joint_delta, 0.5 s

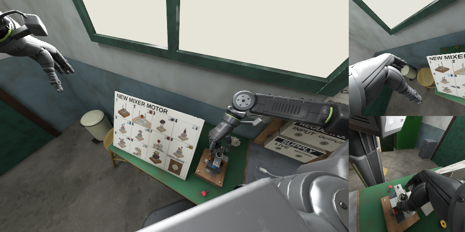R joints 97 87 -109 130 124 -74 -42, 255 -249 968, -47 -4 -88, 7 99 -8, 29, tips 13 11 104, 13 67 105, 5 37 62, -8 34 54, -18 33 50. L joints 149 44 -124 109 100 -68 58, 499 177 1219, 0 0 -100, -100 0 0, 81, tips 13 10 103, 18 -89 104, 3 -90 105, -11 -90 102, -24 -88 86. Torso joints 723. Base. Camera 128 -25 1391, 63 -20 -75, -31 -95 0

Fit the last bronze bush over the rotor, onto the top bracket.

R594560633542569497610501t500500500i500500500m500500500r500500500l500500500 L499500500499500500500500 B500500500
